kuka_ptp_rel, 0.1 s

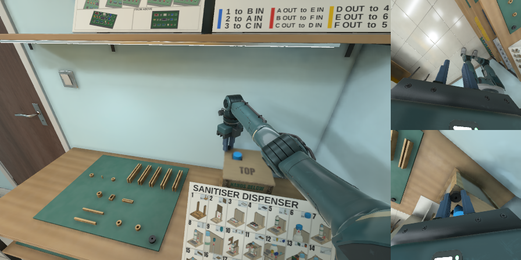R joints 70 27 -31 32 38 -97 160, 613 -420 232, 0 0 -100, 19 -98 0, 25. L joints 144 82 -117 125 111 -108 44, 308 350 430, 0 0 -100, 0 -100 0, 31. Torso joints 502. Base. Head -24 30. Camera 112 -37 674, 79 -35 -50, -41 -91 0

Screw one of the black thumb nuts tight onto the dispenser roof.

R: PTP_REL {A1 0.08, A2 0.27, A3 -0.72, A4 0.16, A5 0.79, A6 0.00, A7 -10.39}
R: GRIP(39.7)
L: PTP_REL {A1 0.04, A2 0.02, A3 0.03, A4 0.07, A5 0.03, A6 -0.03, A7 0.06}
